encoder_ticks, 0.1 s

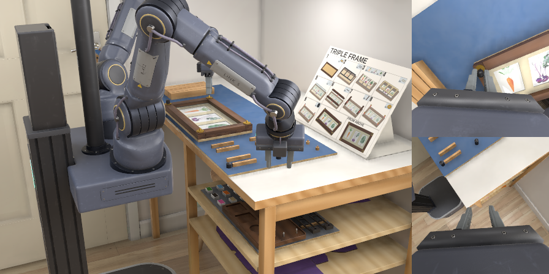R joints 80 16 36 101 4 60 -110, 346 -442 123, 24 41 -88, 87 -50 0, 39. L joints 25 34 10 85 -29 59 -32, 502 379 76, 0 0 -100, -50 -87 0, 15. Torso joints 475. Camera -257 -1450 653, 35 86 -37, 92 -38 -3
2962,2226,2461,3195,2099,2732,796,39,2327,2439,2163,3011,1713,2717,1688,15,475

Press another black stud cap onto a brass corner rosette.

2962,2226,2461,3195,2099,2732,796,39,2328,2440,2163,3012,1713,2716,1688,0,475
